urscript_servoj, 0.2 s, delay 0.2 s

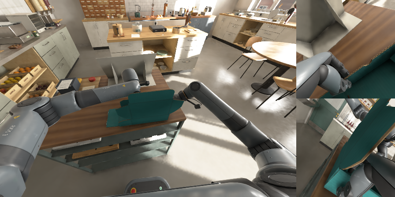R joints 20 51 -19 110 102 -75 -58, 484 -143 907, -1 28 -96, -4 96 28, 47, tips 17 17 123, 27 80 125, 6 81 125, -15 79 121. L joints 68 40 -72 97 57 -80 76, 596 35 914, -29 -2 -96, -95 -8 29, 0, tips 16 -37 123, 24 -51 124, 6 -51 123, -13 -51 120. Torso joints 659. Base. Camera 127 -7 1414, 69 -6 -72, -9 -100 0
servoj([0.3416, 0.8923, -0.3384, 1.9153, 1.7784, -1.3056, -1.0170]) # right
rq_move(131) # right
set_thumb([0.017, 0.017, 0.123]) # right
set_index([0.027, 0.080, 0.125]) # right
set_middle([0.006, 0.081, 0.125]) # right
set_ring([-0.015, 0.079, 0.121]) # right
servoj([1.1812, 0.7064, -1.2569, 1.6894, 0.9933, -1.3910, 1.3282]) # left
rq_move(255) # left
set_thumb([0.016, -0.037, 0.123]) # left
set_index([0.024, -0.051, 0.124]) # left
set_middle([0.006, -0.051, 0.123]) # left
set_ring([-0.013, -0.051, 0.120]) # left
set_torso([0.659])
set_base([0.000, 0.000, 0.0000])

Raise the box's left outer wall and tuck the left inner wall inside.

servoj([0.3740, 0.9079, -0.3878, 1.9235, 1.7088, -1.3149, -0.9721]) # right
rq_move(161) # right
set_thumb([0.017, 0.023, 0.123]) # right
set_index([0.027, 0.074, 0.125]) # right
set_middle([0.006, 0.077, 0.125]) # right
set_ring([-0.015, 0.077, 0.121]) # right
servoj([1.1714, 0.6968, -1.2685, 1.6750, 0.9932, -1.3824, 1.3269]) # left
rq_move(254) # left
set_thumb([0.020, -0.062, 0.113]) # left
set_index([0.023, -0.039, 0.119]) # left
set_middle([0.006, -0.046, 0.121]) # left
set_ring([-0.013, -0.049, 0.119]) # left
set_base([0.000, 0.000, 0.0005])
